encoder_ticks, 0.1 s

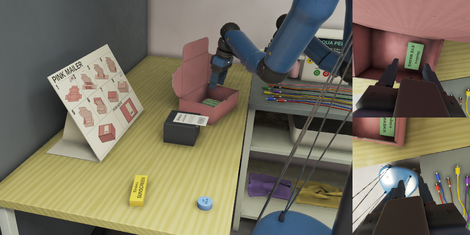R joints 14 -16 134 12 -112 -27, 339 -234 140, 14 17 -97, 32 -94 -12, 34. L joints -39 23 82 -6 -97 37, 503 -97 110, 18 0 -98, -2 -100 0, 61. Torso joints 697. Base. Camera -101 1185 617, 48 -77 -43, -84 -54 3
2207,1865,3573,2190,777,1740,34,1604,2312,2981,1977,945,2467,61,697,0,0,2048

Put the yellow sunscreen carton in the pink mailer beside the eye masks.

2205,1865,3574,2189,777,1741,34,1635,2248,3113,1979,878,2429,61,697,0,0,2048
